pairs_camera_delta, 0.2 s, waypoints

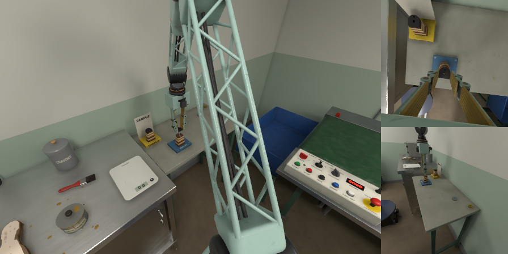R -72 2 1037, 0 80 60, 75 -40 52, 38. Camera 779, 0 -80 -60

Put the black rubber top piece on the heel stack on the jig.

position x=+0 y=+5 z=+2 rotation rx=+0.0 ry=-0.4 rz=-0.3 grip=-8
